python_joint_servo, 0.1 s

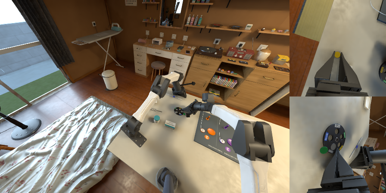R joints 36 53 67 22 60 53, 462 132 15, 15 71 -69, 6 68 73, 0. L joints 0 64 41 65 62 111, 620 182 14, 15 -47 -87, -95 -31 1, 17. Camera -99 53 647, 53 46 -71, 66 -75 0
right.servo_j([0.626, 0.929, 1.167, 0.381, 1.056, 0.931])
right.gripper.move(0.000)
left.servo_j([0.004, 1.124, 0.709, 1.141, 1.084, 1.939])
left.gripper.move(0.017)

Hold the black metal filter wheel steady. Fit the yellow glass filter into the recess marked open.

left.servo_j([0.004, 1.095, 0.760, 1.128, 1.067, 1.931])
left.gripper.move(0.016)
